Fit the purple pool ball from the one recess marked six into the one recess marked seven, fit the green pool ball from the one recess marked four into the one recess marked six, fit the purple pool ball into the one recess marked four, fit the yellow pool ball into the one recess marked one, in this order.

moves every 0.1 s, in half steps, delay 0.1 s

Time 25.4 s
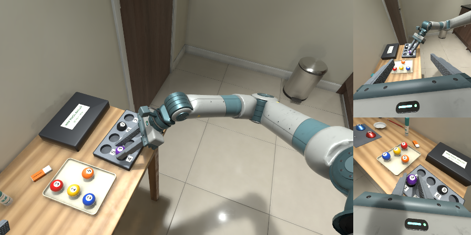C551 R459664344429567479472500596036e585642381 L449606268520546587597500478128e459617140

hold
hold
R502508499
R502518499
R500528497
R500528497
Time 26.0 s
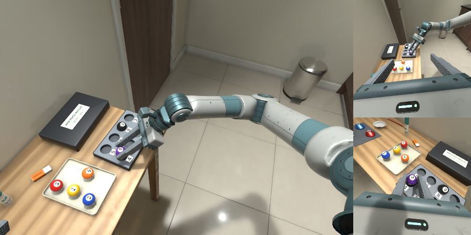C551 R459667344429567479472500596036e586643381 L449606268520546587597500478128e459617140

R502524499
R502516499
hold
R502504499500500500510
R502500499500500500508
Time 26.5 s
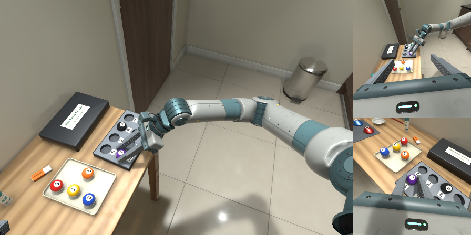C551 R459670344429567479472500596047e586644380 L449606268520546587597500478128e459617140

R502500499
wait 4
R506484500
R507470499
R501452486
R487446467
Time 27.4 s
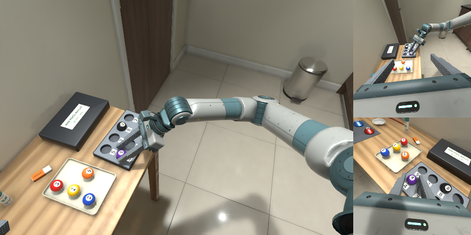C551 R459667343429567479472500596044e586643381 L449606268520546587597500478128e459617140

R466450440500500503500
R446460417498500504503
R433472402
R428480396500500506500
R429486400
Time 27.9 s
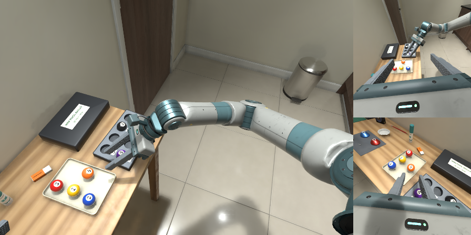C551 R450660329428565479472500596047e571648375 L449606268520546587597500478128e459617140

R437490409498500504500
R449490430
R464494447500500503503
R478494469
R489498481
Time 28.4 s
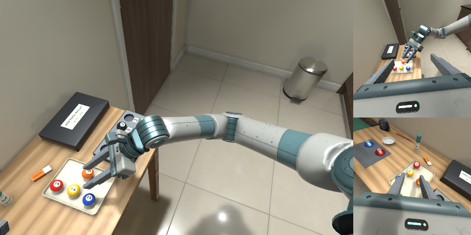C551 R440659316426564478472500596050e557652366 L449606268520546587597500478128e459617140

R494496490
hold
R500498497
hold
hold
R488506495
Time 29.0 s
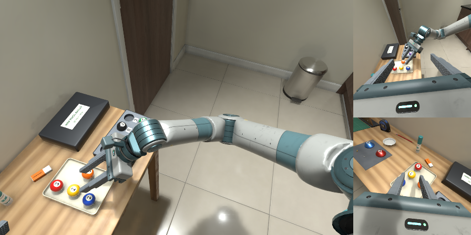C551 R439659314426564479472500596050e556653365 L449606268520546587597500478128e459617140

R471514491
R449530484
R436542482
R444550482
R461546486
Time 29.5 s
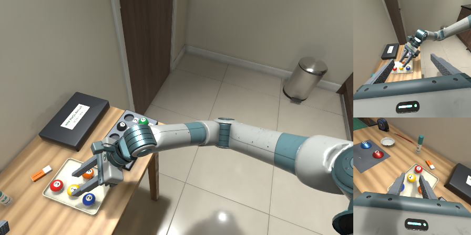C551 R430665312426564478472500596050e550655360 L449606268520546587597500478128e459617140

R481536493
R492526497
hold
R500508500
hold
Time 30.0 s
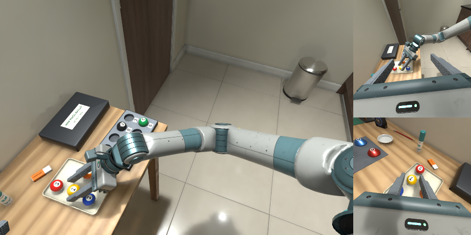C551 R427671311426564479472499596050e550657357 L449606268520546587597500478128e459617140

hold
hold
R503498500499500498479
hold
hold
hold
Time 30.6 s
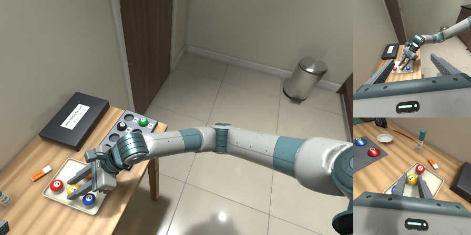C551 R427671311427564478472500596036e550657357 L449606268520546587597500478128e459617140

hold
hold
R502480499501500502504
R504462502
R514442517
R529432536500498500500e510462542
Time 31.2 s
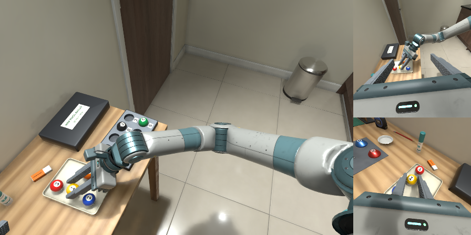C551 R427667311426564479472500596036e549655358 L449606268520546587597500478128e459617140

R548440564500496500500e538456562
R564454585498492501500
R577474600500490500500
R584488608500488500500
R585496612500488500500
